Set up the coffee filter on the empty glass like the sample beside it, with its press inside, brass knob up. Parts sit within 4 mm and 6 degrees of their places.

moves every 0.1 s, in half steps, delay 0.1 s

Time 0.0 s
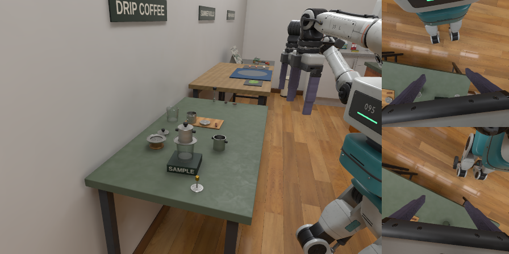C523 R607577529500600500501500400128e664530574 L590569455500600500501500400128e616516386

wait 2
R501500502
R500500506498504501500
R499498511496506501500e511508507
R500498515496506501500e515510508
R502498518495508504500e518514509
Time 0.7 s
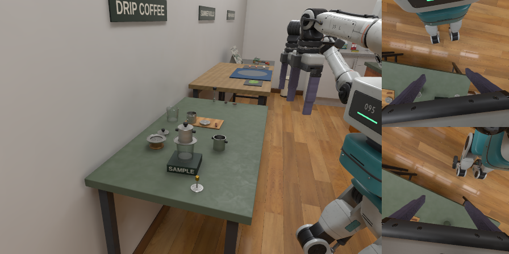C523 R607577530500600498498498400128e665531575 L590569456500600500501500400128e616515386

R501500523493510504500e521522512
R501500525492510502500e521522512
R501502525490510503500e521526512
R501502525489512504500e521530514
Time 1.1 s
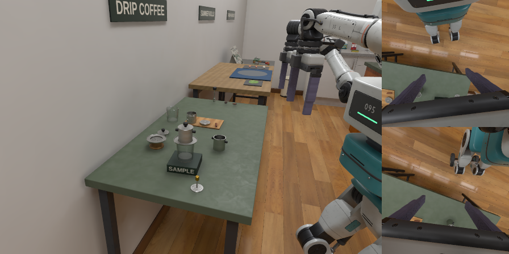C523 R608577536497600493491492401128e671537579 L590569456500600500501500400128e616516386

R502506527489512504500e519534515
R500508525488512502500e517538516
R499510523486510502500e513542515
R498514520484510501500e510544513
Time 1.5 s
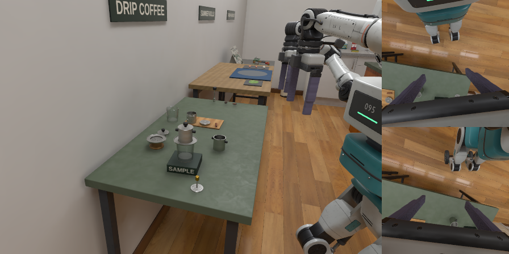C523 R608578541493599484483483403128e674543581 L590569455500600500501500400128e616516386

R497516516484508501500e506546513
R493518513485506500500e500548513
R490520507485504500500
R488522502485502498500e487548510
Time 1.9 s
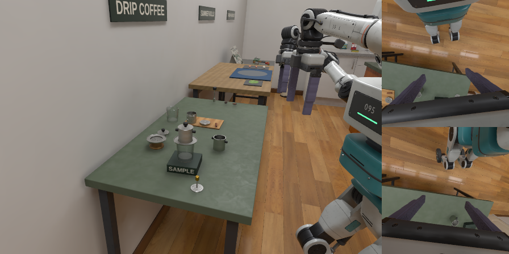C523 R606582544491595471477470407128e674557585 L590569455500600500501500400128e616516386

R484520497485498498500e478548509
R480520489487496500500e469544508
R478518484489494499500e462540506
R476516478491492499500e454534502
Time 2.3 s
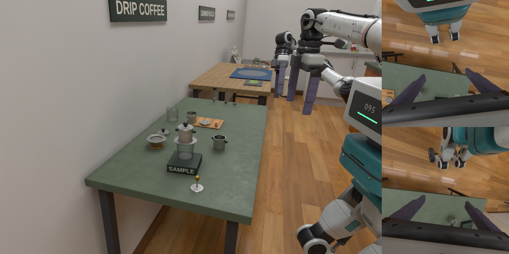C523 R603586543492592461478461411128e670564586 L590569456500600500501500400128e616516386

R473514475495490497500e449530499
R472510471497488497500e446518496 Le497496499
R472504471499488498500e448506493 Le497502499
R472500471504488499500e446500489 Le498506501
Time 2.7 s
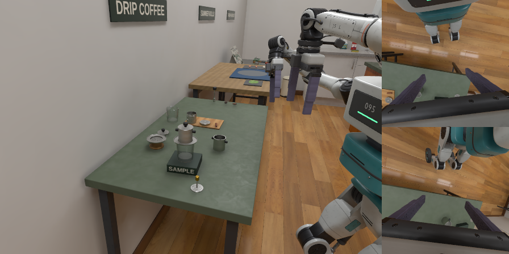C523 R598589538497590456484457411128e660570586 L590569456500600500501500400128e616515386

R474498470506488498500e446492488 Le500504500
R474494470508488500500e449486484
R475492474513488500500e451478484
R478490477515488500500e457472484
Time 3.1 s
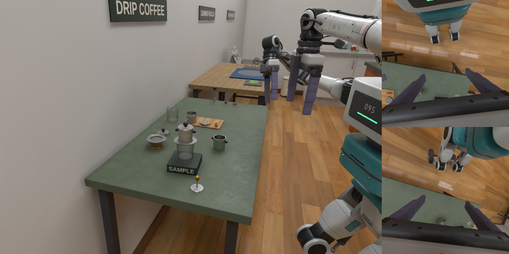C523 R592589532502592460492460409128e648569583 L590569455500600500501500400128e615516386

R479488481515490502500e464468484
R481486485515492502500e467466483
R484484488518494503500e471460482
R485482492518496503500e478456482
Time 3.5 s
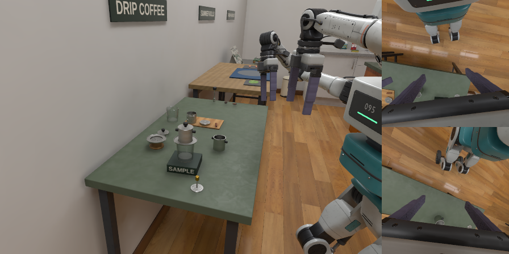C523 R587586527504596473500473404128e637559578 L590569455500600500501500400128e615516386

R486480496518498503500e482458483
R487482500518498503500e486460483
R490482501516500503500e491462484
R491482505516500503500e493466485
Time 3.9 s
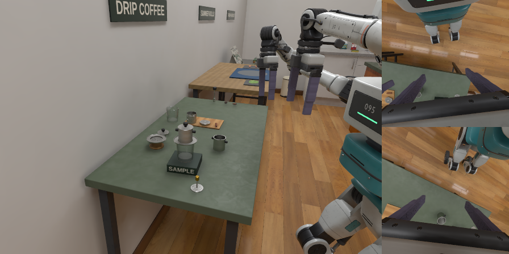C523 R584582526503599487502487401128e634551575 L590569455500600500501500400128e616516386

R493482504513500502500e494470487
R495486504511502503500e496474489
R495488506509502503500e500478492
R497490505509502501500e500484494
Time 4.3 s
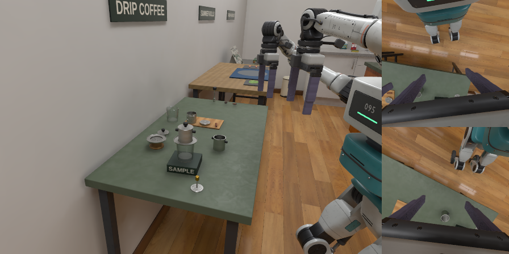C523 R583578527501600495501495400128e633546573 L590569455500600500501500400128e616516386

R499492503e501488496
R499496503503500501500
hold
R500500500
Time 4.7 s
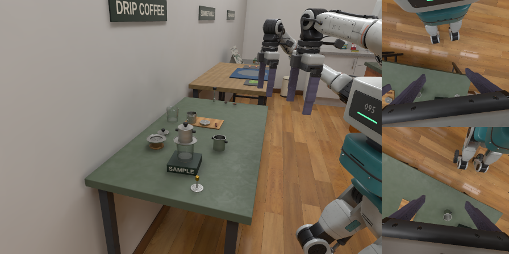C523 R582577528500600500501500400128e633543572 L590569455500600500501500400128e615516386

hold
hold
R500498500 L500496500
R500486500e499486498 L500486500e503484501
R500470500e500468500 L500472500e503468501
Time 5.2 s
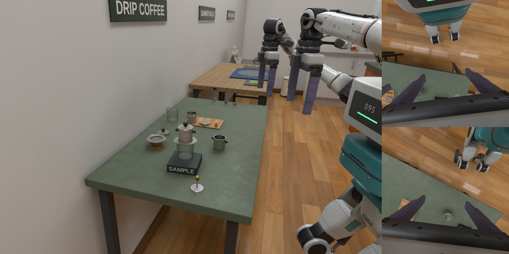C523 R582576528500600500501500400128e633543572 L590568455500600500501500400128e616516386

R502458499e499458498 L500458500e502458499
R500450500e497454497 L500448500e503456501
R500450500e497454497 L500450500e501456502
R500454500e499456498 L500456500e500458500
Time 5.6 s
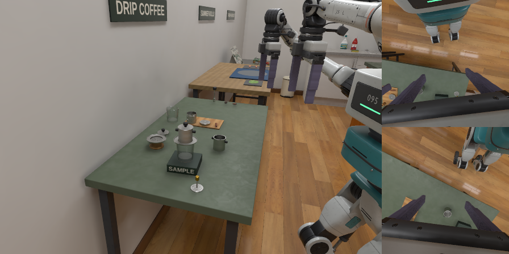C523 R582565528500600500501500400128e633532571 L590557455500600500501500400128e616505387

R500460500e500458500 L500460500e500460500
R500462500e500460500 L500462500e500460500
R500462500e500460500 L501462502e500460500
R500462500e500460500 L500460500e500460500
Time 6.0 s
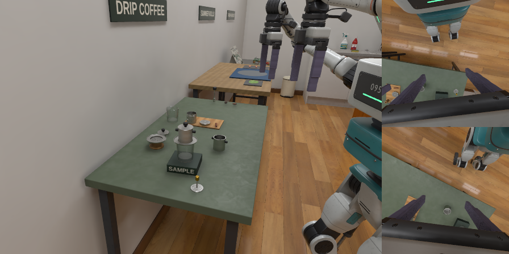C523 R582556528500600500501500400128e633523571 L590548455500600500501500400128e616496387

R500468500e500462500 L500466500e499462498
R500480500e501472502 L500480500e497470497
R500494500
hold
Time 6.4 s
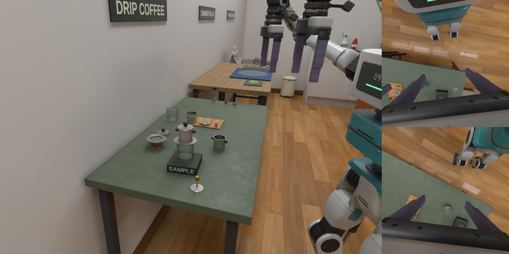C523 R582551528500600500501500400128e633518572 L590544456500600500501500400128e616490386

hold
hold
hold
B504500496
L500500500 B515500483
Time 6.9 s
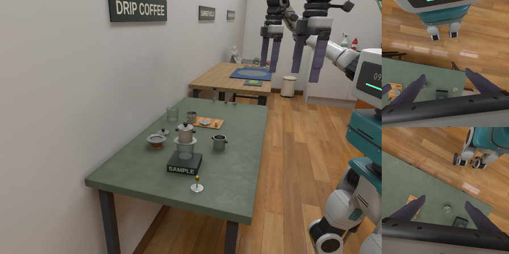C523 R582551528500600500501500400128e633518572 L590544455500600500501500400128e616490386

B531499465
B544498449
R495504504 L493502505 B553497440
B555497437
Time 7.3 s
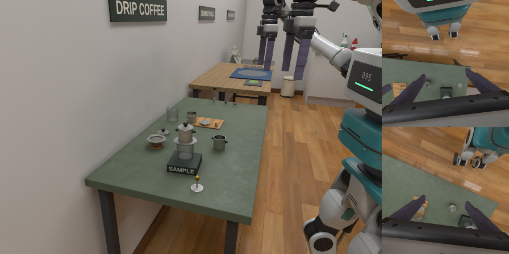C523 R579551537499600500491500400128e634518576 L579544464500600501491500400128e599490393

B552497441
B543498451
B530499466
B514500484
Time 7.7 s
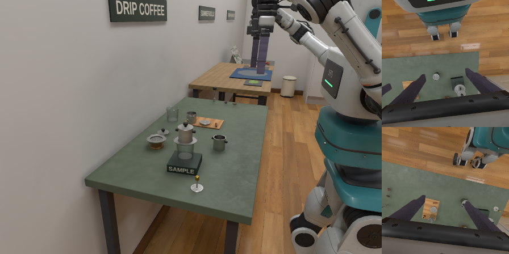C523 R573552557500600500474500403128e635518585 L561544485500600500474500403128e568490411

R502496496 L504498495 B508500504
B515500524
B531501542
R488504500 L488504500 B544502555
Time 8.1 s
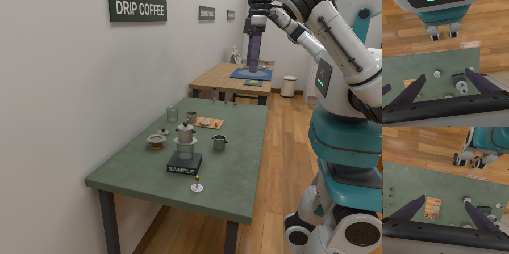C523 R568551558499600500474500403128e628518586 L556543486499600500474500404128e561490413

R490504499 B551503561
B551503562
B546502557
B536501545
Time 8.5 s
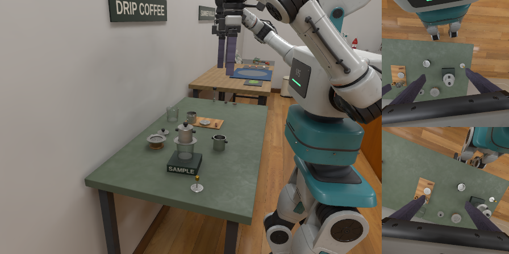C523 R529551547500600500491500400128e584518585 L530544474500600500491500400128e550490402

R503500501500500500500 B523501529
R507498502
hold
R507496504 L507498504
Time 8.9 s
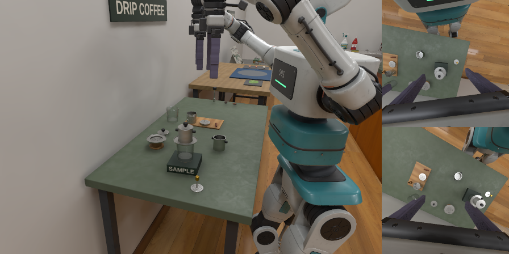C523 R510552537501600500501500400128e562518581 L518544465500600501501501400128e545491396

hold
R496502499
hold
hold
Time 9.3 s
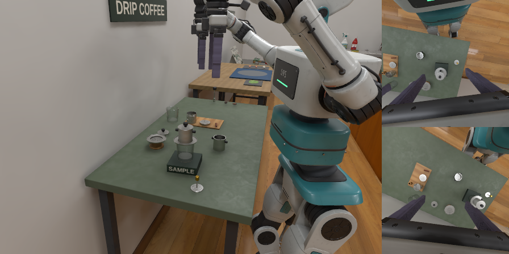C523 R511551538500600500501500400128e563518582 L519544466500600500501500400128e545490397

hold
hold
hold
E500503
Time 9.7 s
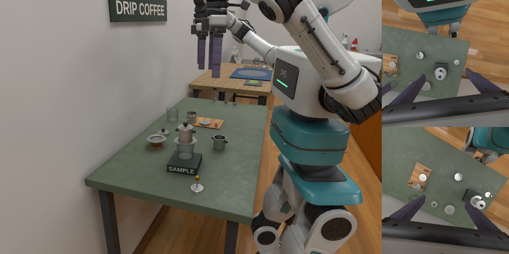C523 R511551538500600500501500400128e562518582 L519544466500600500501500400128e545490397

E499517
E497537
E496549
E496542
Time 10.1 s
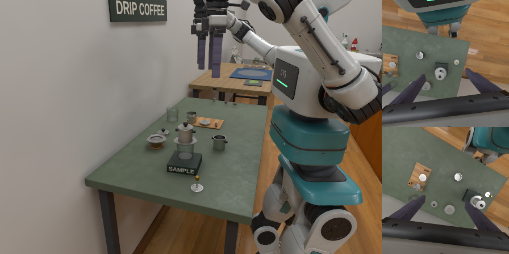C523 R511551538500600500501500400128e562518582 L519544466500600500501500400128e545490397

hold
hold
hold
hold
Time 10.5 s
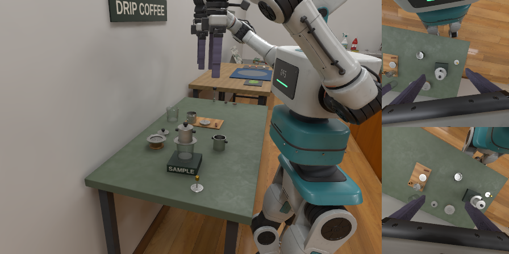C523 R511551538500600500501500400128e562518582 L519544466500600500501500400128e545490397

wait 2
R491512497500500500494e499496498 L501506485
R479530492e499494496 L504512467
R459552484501500502500e487500492 L505520439
R444570478 L506528416
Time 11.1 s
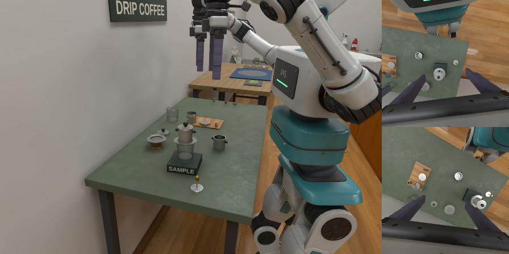C523 R508556537500600500501500400128e561517581 L519546461500600500501500400128e545491389

R437582476499500504500 L508532403
R435584475 L509534400e517520406
R435584475499500504500 L510532402e524522408
R435584475499500504500 L510532402e527528411
